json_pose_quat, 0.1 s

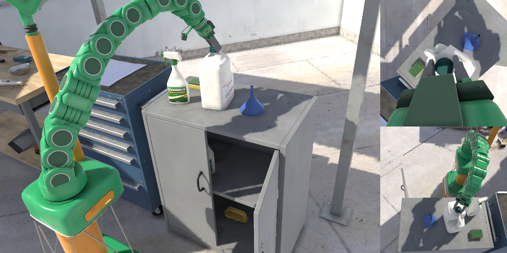R 300 784 1186, 30 41 -86, 81 -59 0, 46. Camera 1056 -484 1693, -51 67 -53, 83 54 -11
{"arm": {"position": [0.300, 0.784, 1.186], "rotation": [0.120, -0.860, -0.437, -0.234], "gripper": 0.046}}

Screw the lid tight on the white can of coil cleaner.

{"arm": {"position": [0.299, 0.785, 1.178], "rotation": [0.115, -0.874, -0.410, -0.233], "gripper": 0.036}}
